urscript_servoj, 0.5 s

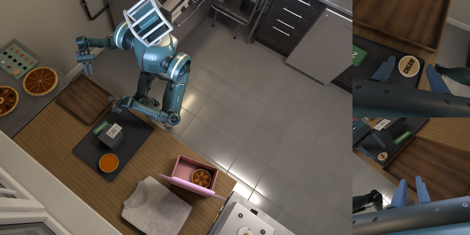R joints -7 37 39 133 -94 94 -26, 359 -311 141, 56 56 -61, 71 -71 -1, 20. L joints 53 24 -59 108 -112 76 -13, 420 -45 58, 8 -59 -80, -99 -12 -1, 68. Torso joints 368. Base. Camera 767 636 1492, -33 -19 -92, -57 82 4
servoj([-0.1267, 0.6414, 0.6856, 2.3237, -1.6354, 1.6352, -0.4551]) # right
rq_move(207) # right
servoj([0.9258, 0.4110, -1.0370, 1.8846, -1.9508, 1.3187, -0.2278]) # left
rq_move(98) # left
set_torso([0.368])
set_base([0.000, 0.000, 0.0000])

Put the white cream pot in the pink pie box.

servoj([-0.1271, 0.6412, 0.6855, 2.3249, -1.6373, 1.6352, -0.4532]) # right
servoj([0.8962, 0.4129, -1.0562, 1.8639, -1.9751, 1.2840, -0.2533]) # left
set_base([0.000, 0.000, 0.0001])
